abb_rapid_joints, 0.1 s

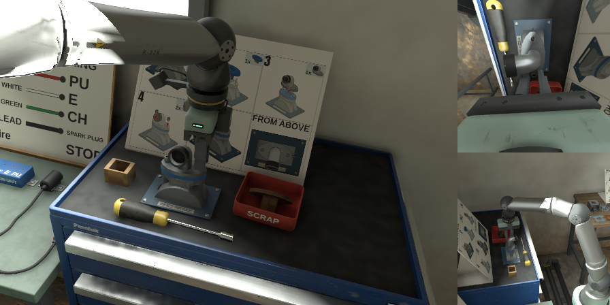R joints 44 20 11 82 -4 78 -127, 461 -310 104, 0 0 -100, 100 6 0, 17. Torso joints 431. Camera -94 -447 522, 81 13 -57, 23 -97 11
MoveAbsJ [44.2,20.0,10.8,82.4,-4.0,78.2,-126.7], vmax, fine, tool0;
g_MoveTo 17.0;
Set_torso [430.7];

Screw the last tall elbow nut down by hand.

MoveAbsJ [47.6,20.0,15.1,83.2,-5.1,77.3,-152.0], vmax, fine, tool0;
